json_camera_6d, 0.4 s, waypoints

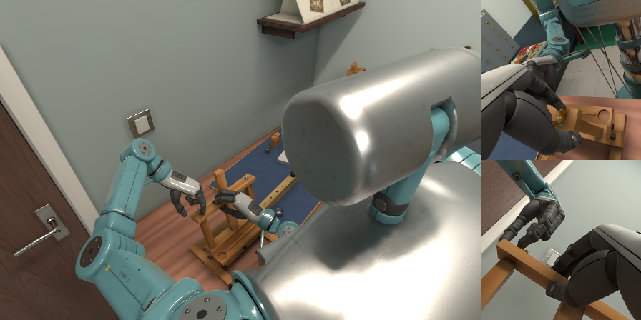R -64 134 854, -81 4 59, -35 -84 -42, 8, tips 14 36 124, 21 59 125, 6 59 125. L -137 149 806, 11 84 53, -99 10 6, 19, tips 15 -24 125, 15 -73 126, 6 -43 74. Base. Camera 1696, -6 -77 -64
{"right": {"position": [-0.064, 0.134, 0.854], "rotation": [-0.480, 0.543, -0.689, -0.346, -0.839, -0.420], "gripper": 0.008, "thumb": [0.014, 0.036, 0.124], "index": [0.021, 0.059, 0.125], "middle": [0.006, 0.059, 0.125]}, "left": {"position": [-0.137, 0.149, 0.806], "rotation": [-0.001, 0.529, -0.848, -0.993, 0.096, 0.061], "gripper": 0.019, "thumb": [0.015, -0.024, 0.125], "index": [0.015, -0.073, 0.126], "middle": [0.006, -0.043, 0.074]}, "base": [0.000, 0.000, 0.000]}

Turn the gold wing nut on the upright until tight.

{"right": {"position": [-0.056, 0.137, 0.858], "rotation": [-0.481, 0.544, -0.687, -0.360, -0.837, -0.411], "gripper": 0.000, "thumb": [0.017, 0.062, 0.112], "index": [0.020, 0.040, 0.117], "middle": [0.005, 0.043, 0.117]}, "left": {"position": [-0.142, 0.152, 0.802], "rotation": [0.171, 0.493, -0.853, -0.979, 0.183, -0.091], "gripper": 0.004, "thumb": [0.015, -0.023, 0.125], "index": [0.017, -0.055, 0.122], "middle": [0.006, -0.043, 0.073]}, "base": [0.000, 0.000, 0.000]}
